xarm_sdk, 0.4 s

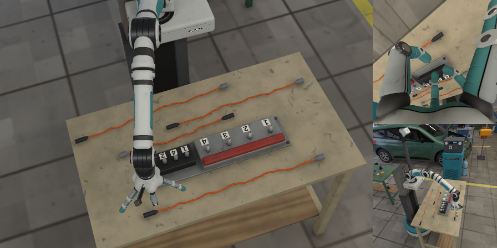R 740 -211 977, 0 -2 -100, -100 -8 0, 34, tips 0 -25 133, 113 -36 129, 15 20 133, -15 20 133, -112 -36 130. Base. Camera 1540 -232 2618, -53 11 -84, 28 96 -4
arm.set_servo_cartesian([740.4, -210.6, 977.4, 179.9, -1.1, -85.5])
arm.set_gripper_position(185)
arm.move_thumb(0.0, -25.5, 132.6)
arm.move_index(112.9, -36.5, 129.1)
arm.move_middle(14.7, 20.3, 132.8)
arm.move_ring(-14.6, 20.4, 132.8)
arm.move_little(-111.6, -35.9, 130.4)
base.move(0.0, 0.0, 0.0)

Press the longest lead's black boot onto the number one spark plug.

arm.set_servo_cartesian([740.8, -210.5, 934.2, 180.0, -1.1, -85.5])
arm.set_gripper_position(184)
arm.move_index(113.0, -36.5, 129.0)
arm.move_middle(14.8, 20.6, 133.0)
arm.move_ring(-14.8, 20.6, 133.0)
arm.move_little(-112.8, -36.3, 129.2)
base.move(-0.1, -0.1, 0.0)
